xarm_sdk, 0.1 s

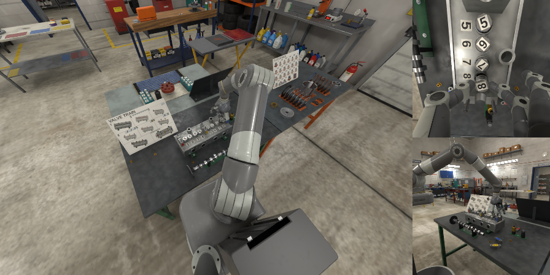R 624 -314 162, 0 0 -100, 99 10 0, 26, tips 0 -25 175, 30 95 176, 0 25 178, -30 100 174. Base. Head -26 55. Camera 5 125 959, 52 -25 -82, -44 -90 0
arm.set_servo_cartesian([623.9, -314.5, 162.4, -179.9, 0.0, 95.8])
arm.set_gripper_position(147)
arm.move_thumb(0.0, -24.7, 175.4)
arm.move_index(30.3, 94.5, 176.3)
arm.move_middle(0.0, 24.9, 177.8)
arm.move_ring(-30.3, 100.5, 174.3)
base.move(0.0, 0.0, 0.0)
head.move(-26.3, 54.8)

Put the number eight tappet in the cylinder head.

arm.set_servo_cartesian([621.8, -314.6, 152.2, -179.9, -0.1, 95.8])
arm.set_gripper_position(66)
arm.move_thumb(0.0, -16.7, 172.9)
arm.move_index(30.3, 95.5, 176.1)
arm.move_middle(0.0, 11.1, 173.3)
arm.move_ring(-30.3, 100.1, 174.5)
base.move(-0.1, 0.0, 0.0)
head.move(-26.2, 54.9)
